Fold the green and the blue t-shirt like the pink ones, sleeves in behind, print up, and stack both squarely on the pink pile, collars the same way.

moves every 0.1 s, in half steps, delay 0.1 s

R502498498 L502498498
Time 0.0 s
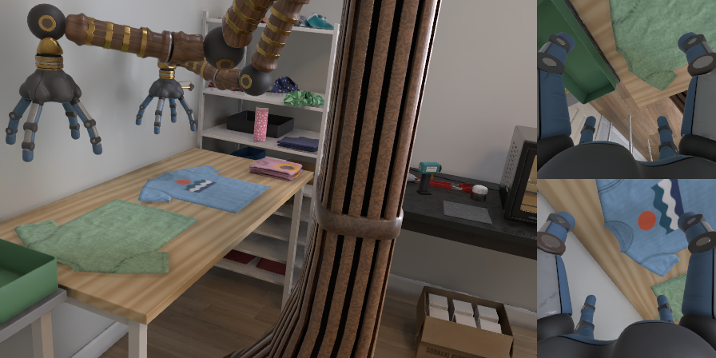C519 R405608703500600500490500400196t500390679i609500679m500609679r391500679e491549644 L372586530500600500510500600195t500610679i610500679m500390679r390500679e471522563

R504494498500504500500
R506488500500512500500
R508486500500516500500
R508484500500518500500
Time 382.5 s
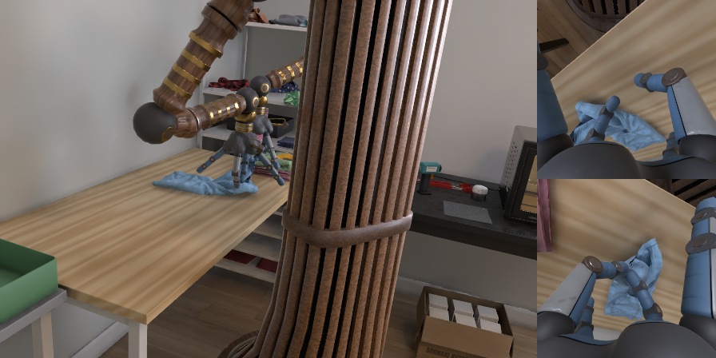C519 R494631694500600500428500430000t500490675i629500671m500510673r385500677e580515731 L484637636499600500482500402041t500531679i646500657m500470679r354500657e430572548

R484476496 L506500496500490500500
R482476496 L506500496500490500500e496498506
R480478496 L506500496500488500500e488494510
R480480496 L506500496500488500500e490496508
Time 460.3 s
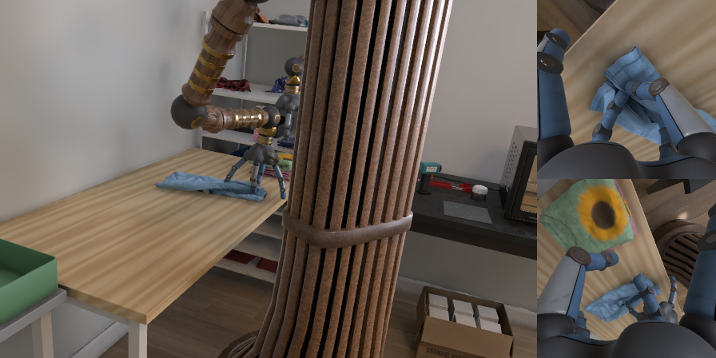C519 R527615734500600500490500400044t500469679i644500659m500532679r354500657e612483736 L499657677489599492475490404000t500511677i615500677m500492676r385500677e443573600

L516498490
L518498490
L518500492
L518500492
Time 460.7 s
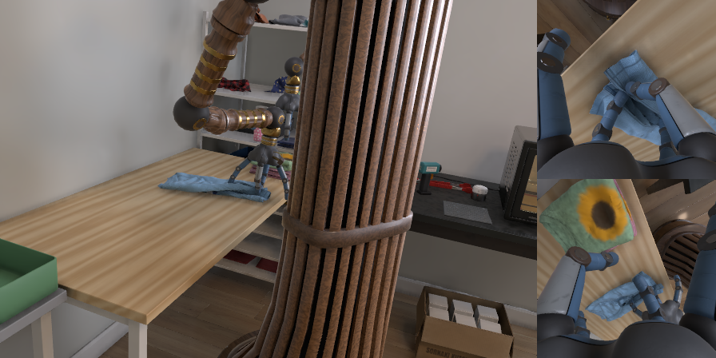C519 R527615734500600500490500400044t500469679i644500659m500532679r354500657e612483736 L503657675489599492475490404000t500511677i615500677m500492676r385500677e445574600

L518498490
L518498490
L518500490
L518500490
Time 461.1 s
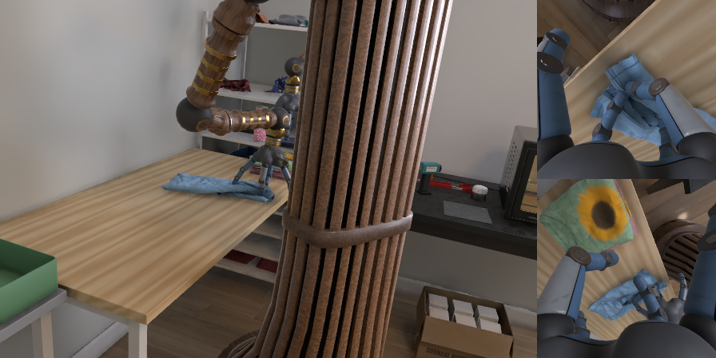C519 R527615734500600500490500400044t500469679i644500659m500532679r354500657e612483736 L507657674489599492475490404000t500511677i615500677m500492676r385500677e447575600

L518498490
L518498490
L516498490e506496508
L516498490
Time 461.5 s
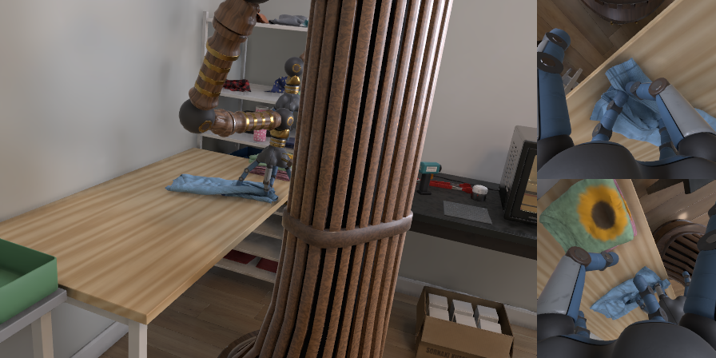C519 R527615734500600500490500400044t500469679i644500659m500532679r354500657e612483736 L511657672489599492475490404000t500511677i615500677m500492676r385500677e449575600

L516498492
L516500492
L514500492
L514498490
